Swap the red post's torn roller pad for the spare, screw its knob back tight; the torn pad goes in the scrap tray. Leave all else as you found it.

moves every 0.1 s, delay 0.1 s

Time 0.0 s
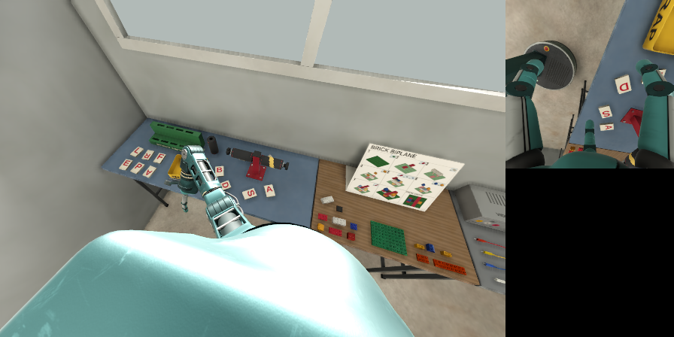C559 R433688330500600500548500588148t500416653i573542653m427542653e475630289 E529557

hold
R498500498501500501500t500506500i495497500m505497500
R496501496502500504500t500512500i490494500m510494500
R491501494503498508500t500511500i490494500m510494500
R486500493505495512500t500509500i491495500m509495500
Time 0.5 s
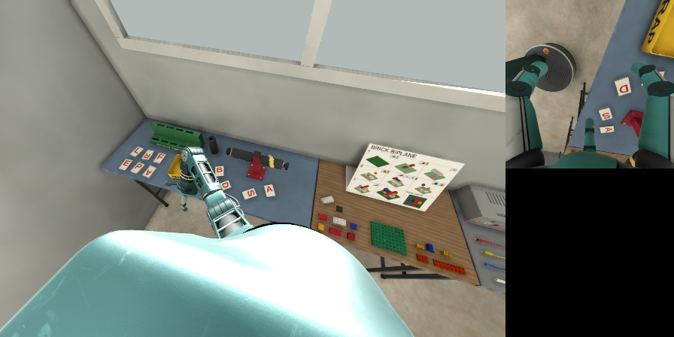C559 R431688328494600502547501588131t500426653i564537653m436537653e477633286 E529557

R480498492508491516500t500506500i491495500m509495500
R476494492511488519500t500505500i491495500m509495500
R474490492512485520500t500505500i491495500m509495500
R474488493512483520500t500507500i491495500m509495500
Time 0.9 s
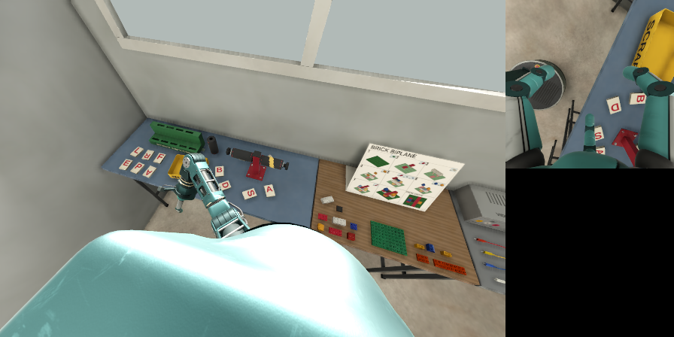C559 R422687326472595512535499594113t500433653i555532653m445532653e479637281 E529557

R474486494513482519500t500508500i491495500m510495500
R474484495513482518500t500508500i490494500m510494500
R475482494514482518500t500508500i490494500m510494500
R476481493514481518500t500508500i490494500m510494500
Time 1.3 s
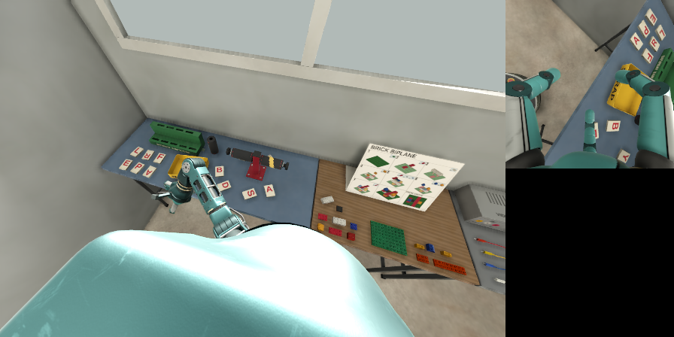C559 R409679323441579518509485598087t500443653i543525653m457525653e481640276 E529557

R478480491514481517500t500508500i496497500m504497500
R478478491514481517500t500508500i495497500m505497500
R479478489514481517500t500511500
R479477489514481517500t500504499i492496498m508495498
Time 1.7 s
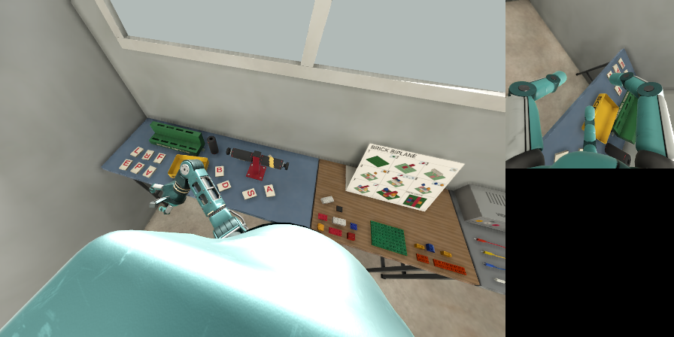C559 R399670319420558512489465593070t500453653i536521653m464521653e481640275 E529557

R481477488514481516500t500516496i478487492m522487492
R482477487515480516500t500503500i501500500m499500500
R484478485515480516500
R485477484515480516500
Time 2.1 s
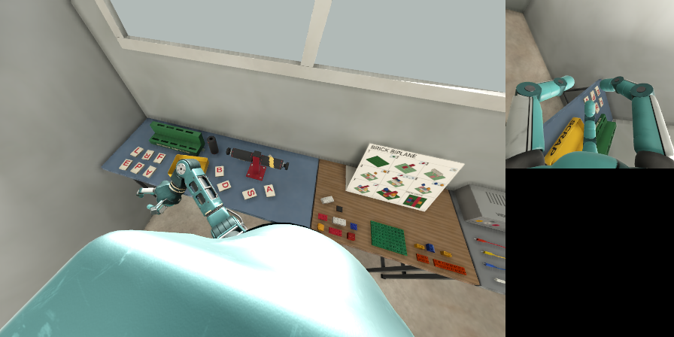C559 R392661314408539500476445580049t500463651i526515650m474515650e479640275 E529557

R486478483514480516500i505503501
R487478483514480516500
R488478483514480516500
R489478483514480516500
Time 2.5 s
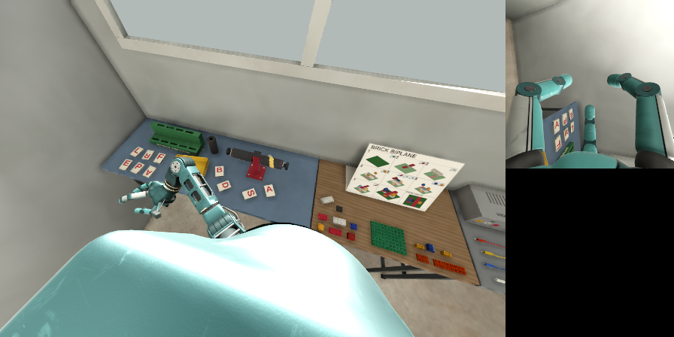C559 R386651306404520479471425559064t500460653i535520652m465520653e476638277 E529557

R490478483514480516500
R490479483513479515500
R489478484512478515500
R487476485511478514500
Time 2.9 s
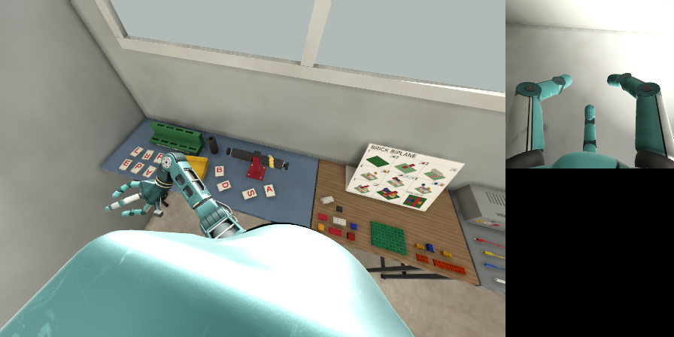C559 R381640298413504450477408532064t500460653i535520652m465520653e469632282 E529557

R485474487509480511500
R482472490506482508500
R483476493503486504500
R487483497501492500500
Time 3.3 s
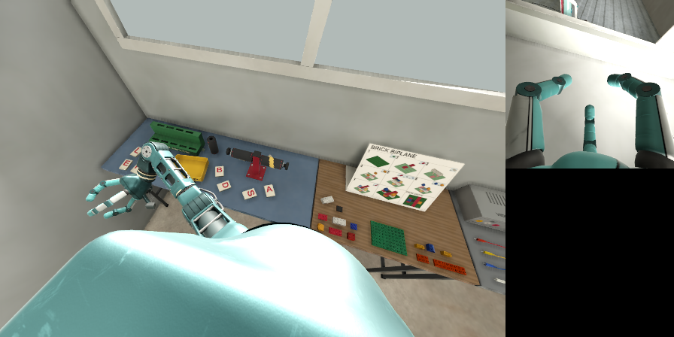C559 R375630293429499430483403518064t500460653i535520652m465520653e458620289 E529557

R493491499500497499500
hold
R501499500
hold
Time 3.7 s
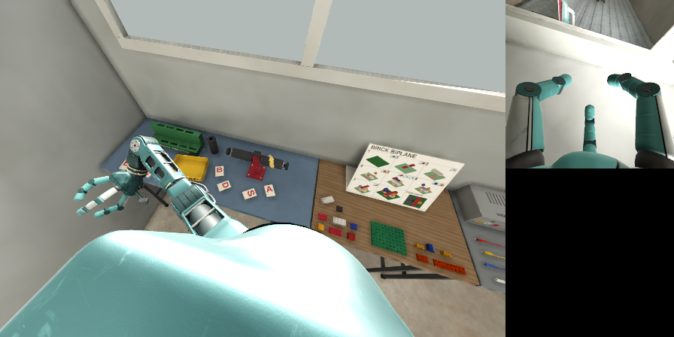C559 R373627292431500428482403518064t500460653i535520652m465520653e456616291 E529557

hold
E509499
E532497
E565494
E599491
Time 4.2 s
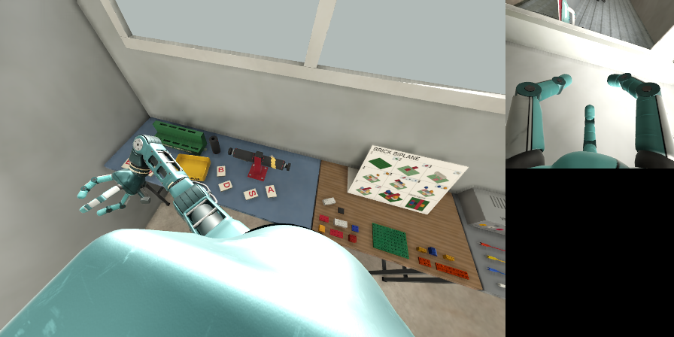C558 R376627297428500430482403519064t500460653i535520652m465520653e458617292 E531557

E625488
E640487
E640486
E626488
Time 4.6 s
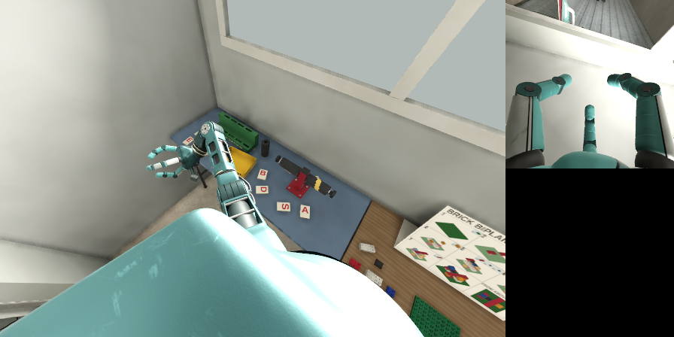C556 R417628343405500469492403525064t500460653i535520652m465520653e489617303 E557555

E599490
E563494
hold
hold
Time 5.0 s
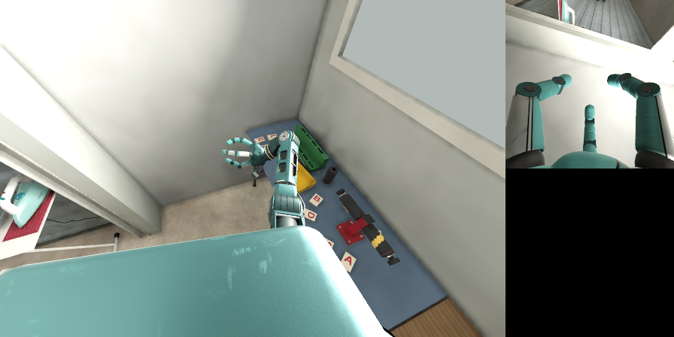C553 R477629367401500515504403525064t500460653i535520652m465520653e523618298 E583552

hold
hold
hold
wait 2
B500500496
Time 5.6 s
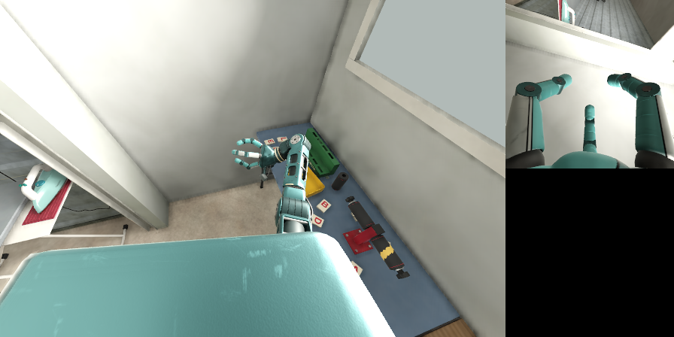C553 R483629368402500519505403525064t500460653i535520652m465520653e525618297 E586552

B501500488
B503500478
B504500468
B505500459
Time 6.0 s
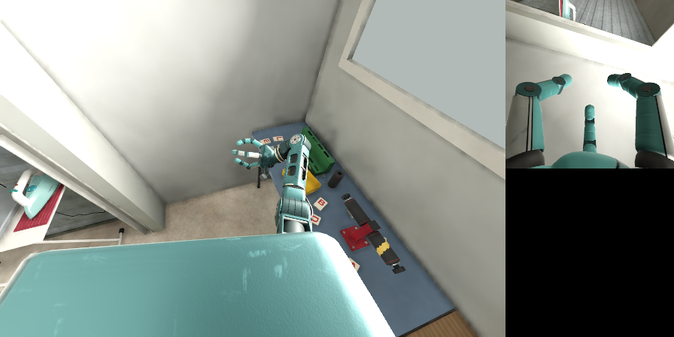C553 R483629368402500519505403525064t500460653i535520652m465520653e525618297 E586552

B506500451
R502500499 B507500444
B508500436
B509499430
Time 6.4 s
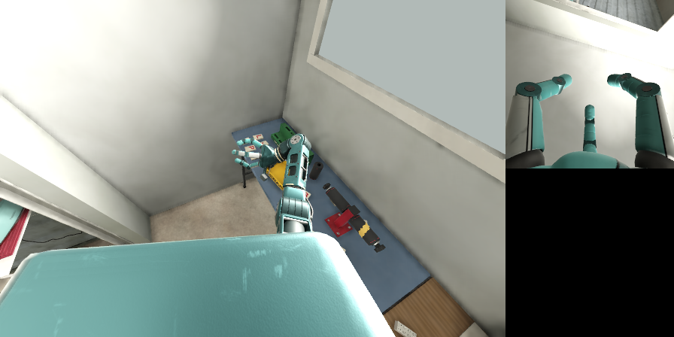C553 R483629367402500519505403525064t500460653i535520652m465520653e524618297 E586552

R501499500 B509499425
B509499422
B510499419
B511499416
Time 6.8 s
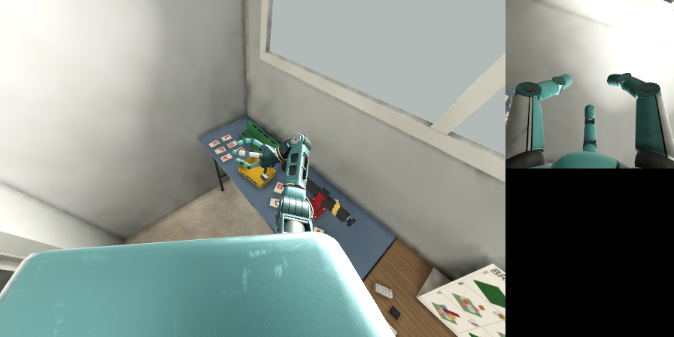C553 R483629368402500519505403525064t500460653i535520652m465520653e526618297 E586552

R500500499 B511499414
B510499414
B510499416
B510499418
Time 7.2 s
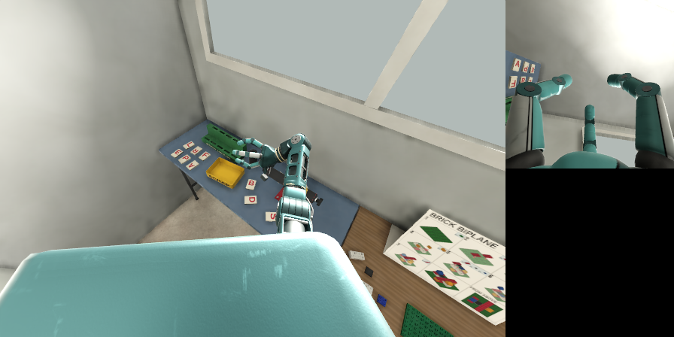C553 R483629368402500519505403525064t500460653i535520652m465520653e523618298 E586552

B510499421
B509499426
B508499431
B507499438
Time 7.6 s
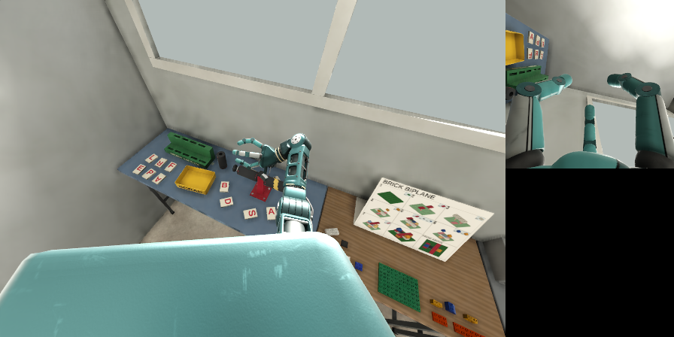C553 R483629368402500519505403525064t500460653i535520652m465520653e524618298 E586552

B507499445
R498500500 B506499453
B505500461
B504500470
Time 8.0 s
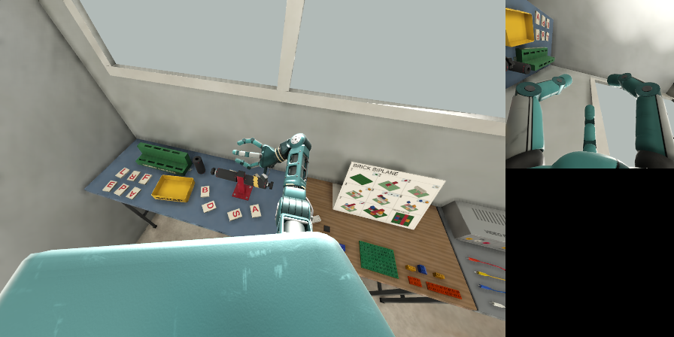C553 R483629368402500519505403525064t500460653i535520652m465520653e524618298 E586552

B503500479
R498499500 B501500488
B504500496
B516500500
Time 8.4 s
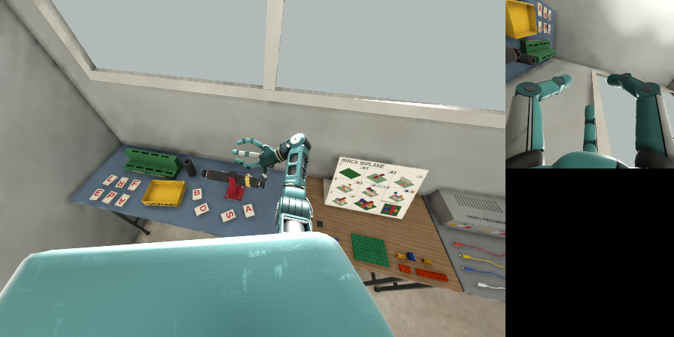C553 R483629368402500519505403525064t500460653i535520652m465520653e525618297 E586552

B533500501
B546500502
B551500502
B546500502
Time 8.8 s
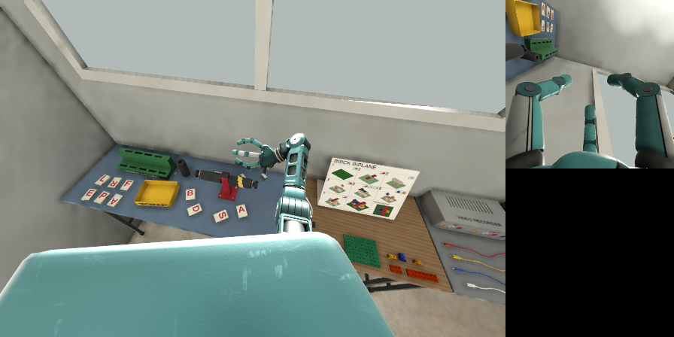C553 R483629368402500519505403525064t500460653i535520652m465520653e525618297 E586552

B534500501
R492500499 B517500501
B512500500
B521500497
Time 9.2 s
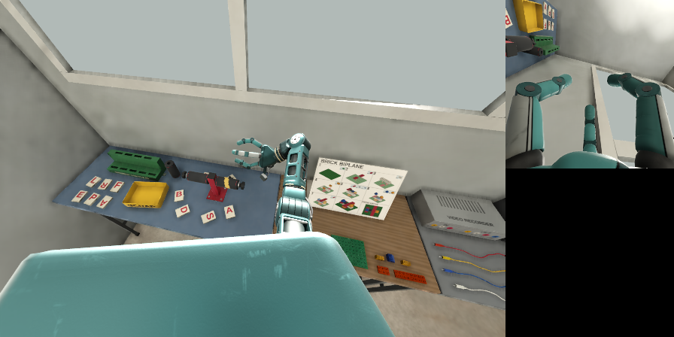C553 R482629368402499519506403525064t500460653i535520652m465520653e523618297 E586552

B537500493
B544500492
B540500493
B527500496
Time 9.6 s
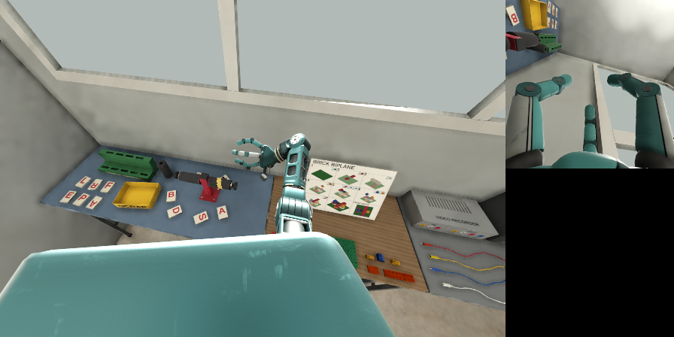C553 R482629368402499519506403525064t500460653i535520652m465520653e524618297 E586552

hold
hold
hold
hold
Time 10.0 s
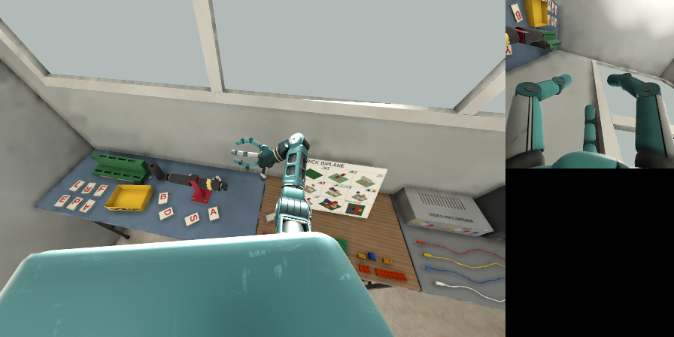C553 R480629367402499519506403525064t500460653i535520652m465520653e521618297 E586552

hold
hold
hold
hold
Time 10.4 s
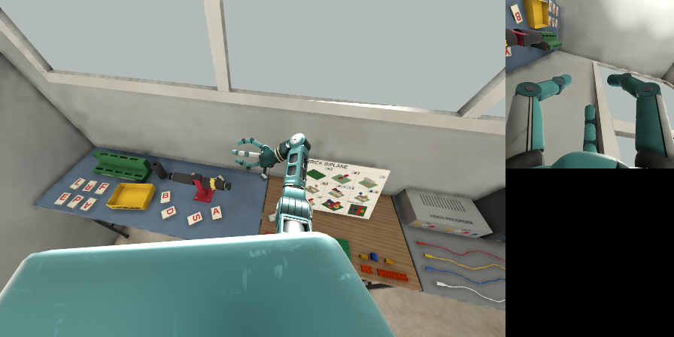C553 R483629368402500519505403525064t500460653i535520652m465520653e525618297 E586552

hold
hold
R497500499
R504502500
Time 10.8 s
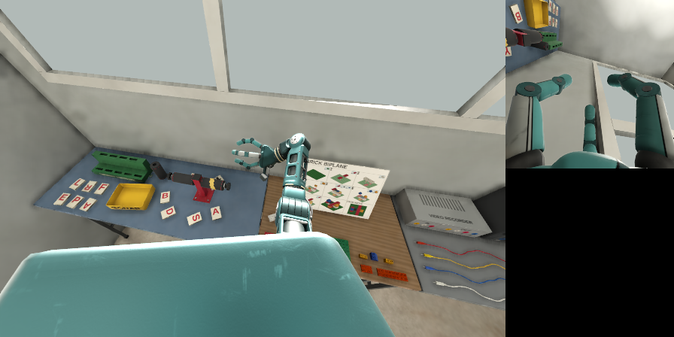C553 R483629368402500519505403525064t500460653i535520652m465520653e527618297 E586552

R506506500e500506500
R503510500e500511500
R499514500e500516500
R497518500e500519500
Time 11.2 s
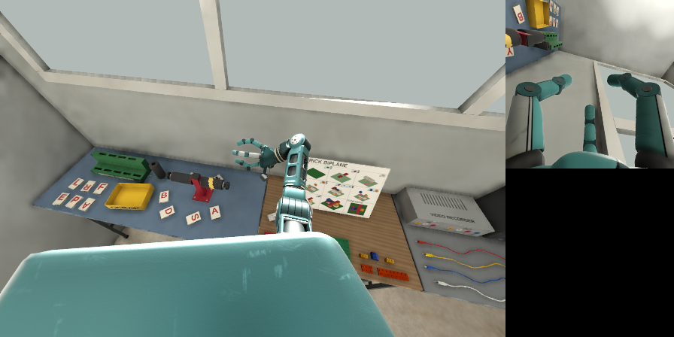C553 R483629368402500519505403525064t500460653i535520652m465520653e525618297 E586552

R498523500e500522500
R500526500e500523500
R502526500e500523500
R501525500e500523500
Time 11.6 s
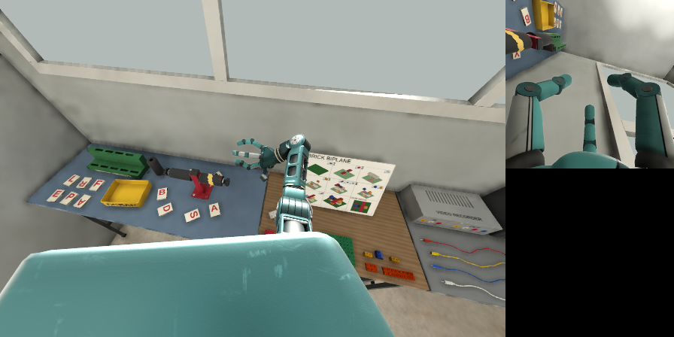C553 R483630368402500519505403525064t500460653i535520652m465520653e525618297 E586552

R500525500e500523500
R499523500e500523500
R499522500e500523500
R500522500e500523500
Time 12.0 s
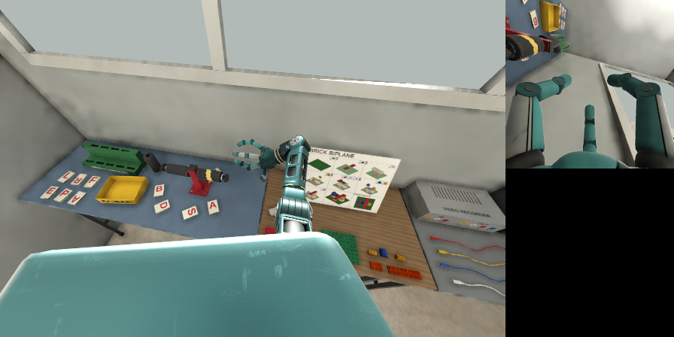C553 R483631368402500519505403525064t500460653i535520652m465520653e526617297 E586552

R501523500e500523500
R501523500e500523500
R500523500e500523500
R500522499e500523500
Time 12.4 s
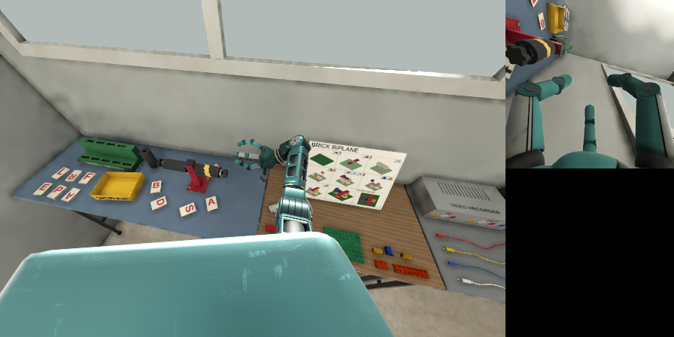C553 R483631368402500519505403525064t500460653i535520652m465520653e525617297 E586552

R500522499e500522499
R500521500e500521500
R500522500e500521500
R500521500e500521500
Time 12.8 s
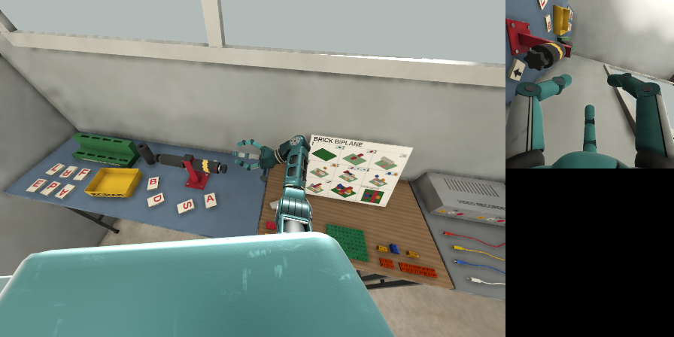C553 R483631368402500519505403525064t500460653i535520652m465520653e526619297 E586552

R500519500e500521500
R500520500e500522500
R500522500e500523500
R500524500e500523500
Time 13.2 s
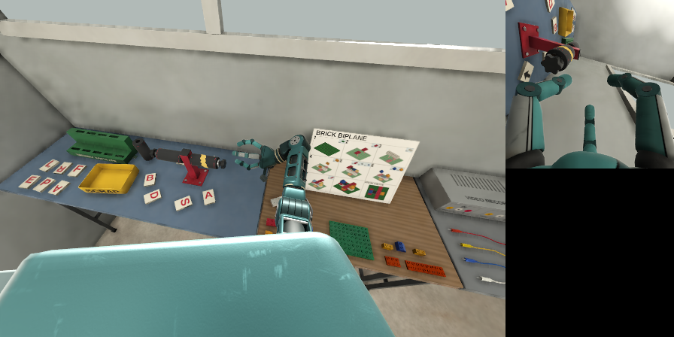C553 R483631368402500519505403525064t500460653i535520652m465520653e526617297 E586552

R500523500e500523500
R500522500e500523500
R500522499e500523500
R500522499e500522500
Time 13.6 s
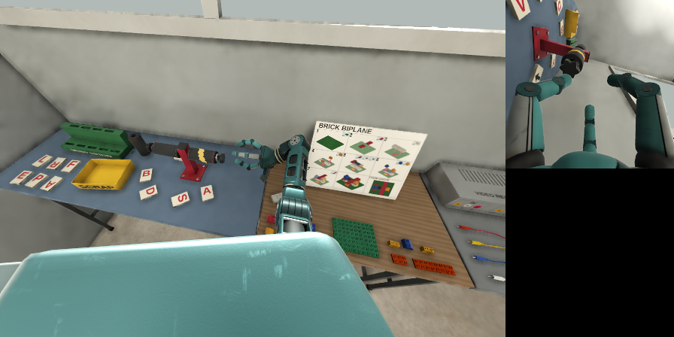C553 R483631368402500519505403525064t500460653i535520652m465520653e526617297 E586552

R500521500e500521500
R500518500e500521500
R500513500e500519500
R500508500e500513500
